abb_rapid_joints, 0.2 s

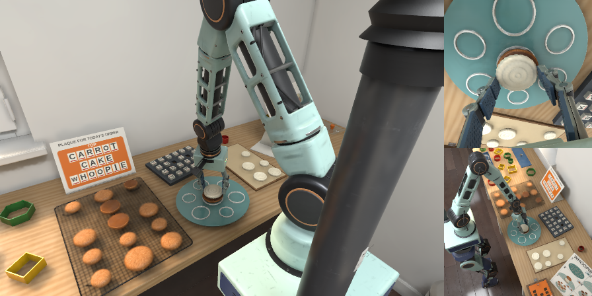R joints -17 30 -20 131 -8 11 58, 434 -61 66, 18 -19 -97, 77 64 1, 67. Torso joints 425. Base. Camera -157 360 647, 69 -53 -50, -59 -80 3
MoveAbsJ [-17.1,29.6,-20.3,131.3,-7.5,10.5,57.6], vmax, fine, tool0;
g_MoveTo 66.8;
Set_torso [425.0];
Set_base [0.0,0.0,0.0];

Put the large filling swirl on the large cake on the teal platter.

MoveAbsJ [-16.7,29.9,-19.9,131.1,-7.4,10.4,57.3], vmax, fine, tool0;
g_MoveTo 65.4;
Set_base [0.0,-0.1,0.0];
